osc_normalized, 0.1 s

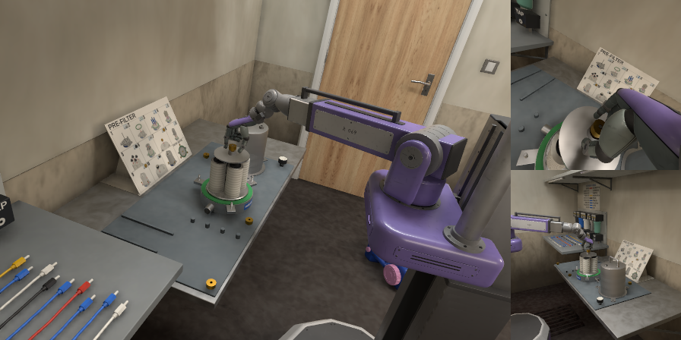R 608 -280 956, 3 21 -98, 99 -13 0, 21, tips 15 20 122, 15 76 123, 6 36 87, -8 31 79, -18 32 70. Base. Camera 341 907 1555, 12 -86 -49, -97 -22 14

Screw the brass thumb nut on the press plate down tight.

[0.011, -0.016, -0.002, 0.000, 0.000, 0.000, 0.57, 0.000, 0.016, -0.001, 0.000, -0.025, 0.000, 0.000, 0.000, 0.000, 0.000, 0.000, 0.000, 0.000, 0.000, 0.000, 0.000, 0.000, 0.000]
